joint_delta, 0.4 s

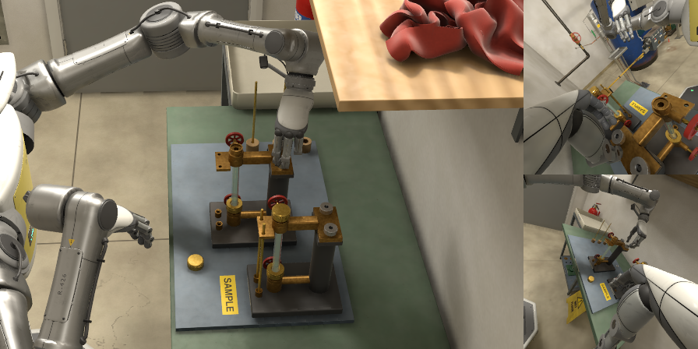R joints 44 89 15 131 -63 93 -153, 313 -260 298, 0 0 -100, 79 61 0, 104, tips 9 -10 133, 25 112 135, 7 113 135, -11 113 131. L joints 105 38 -70 61 134 -85 -55, 683 15 273, 0 0 -100, 29 96 0, 38, tips 14 -22 134, 26 -76 136, 7 -77 136, -11 -44 71. Torso joints 627. Base. Camera 385 -1308 1472, 14 72 -68, 99 -14 5

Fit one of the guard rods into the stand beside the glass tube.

Rt500500500i500500500 L502499502496500496501498t500499501i500496501m500503499r500500499 B500500500
